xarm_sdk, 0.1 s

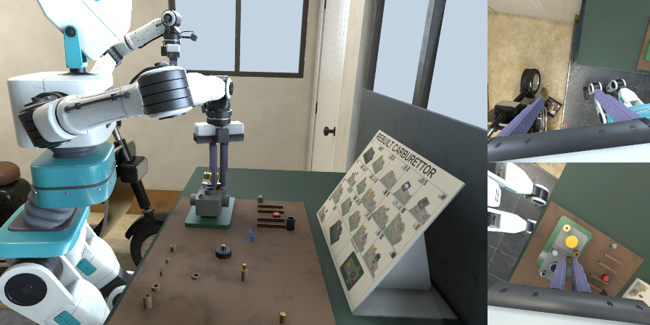R 435 -141 111, 0 0 -100, 99 12 0, 13. L 336 414 318, 0 0 -100, 0 -100 0, 128. Base. Camera 293 -1062 455, 21 93 -29, 98 -22 2
right.set_servo_cartesian([434.6, -140.5, 111.0, 179.9, -0.1, 96.8])
right.set_gripper_position(87)
left.set_servo_cartesian([336.4, 413.6, 317.6, 180.0, 0.0, 0.0])
left.set_gripper_position(850)
base.move(0.0, 0.0, 0.0)

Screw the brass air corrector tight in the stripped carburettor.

right.set_servo_cartesian([434.5, -140.5, 111.1, 180.1, -0.1, 96.8])
right.set_gripper_position(0)
left.set_servo_cartesian([336.5, 413.4, 317.8, 180.0, 0.0, 0.0])
